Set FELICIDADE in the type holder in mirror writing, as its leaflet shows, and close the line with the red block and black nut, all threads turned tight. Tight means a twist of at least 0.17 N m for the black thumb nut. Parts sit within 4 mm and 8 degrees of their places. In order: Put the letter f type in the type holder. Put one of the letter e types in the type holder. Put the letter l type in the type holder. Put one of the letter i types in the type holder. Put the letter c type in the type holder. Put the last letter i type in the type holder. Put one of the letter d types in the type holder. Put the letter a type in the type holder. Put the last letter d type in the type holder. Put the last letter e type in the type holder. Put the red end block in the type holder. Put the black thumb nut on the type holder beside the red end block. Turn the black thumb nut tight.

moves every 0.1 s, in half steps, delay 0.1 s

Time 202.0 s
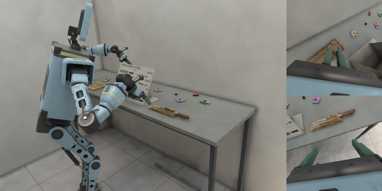C521 R495631571547579539564500423110e425627499 L464617768567575504505500400016e350580763

L512416445500466500500
L508414444499464502500
L509416442498466501500
L507416442498466499500
L503418441500466500500
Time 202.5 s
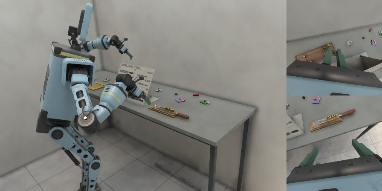C521 R495631571547579539564500423110e426627499 L467594752562575523536500407016e360569761

L501420442500468500500e554446477
L500426444500472500500e548442473
L499444456500478500500
L499462471500484500500
L499482487
